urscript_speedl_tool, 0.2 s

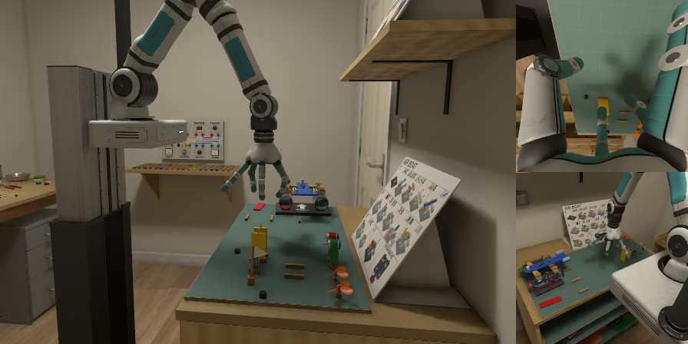R 19 227 1096, 0 100 2, 51 1 -86, 84, tips 0 -56 147, 113 -36 129, 28 39 147, -27 37 147, -113 -36 129. Base. Camera 1245, 0 15 99, 100 -1 0

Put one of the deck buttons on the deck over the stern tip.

speedl(in_tool([-0.251, 0.146, 0.027, -0.01, -0.02, 0.90]), a=5)
rq_move(152)
set_thumb([0.000, 0.033, 0.000])
set_index([0.000, 0.000, 0.000])
set_middle([-0.020, -0.031, 0.000])
set_ring([0.021, -0.029, 0.000])
set_little([0.000, 0.000, 0.000])
set_base([0.000, 0.000, 0.00])
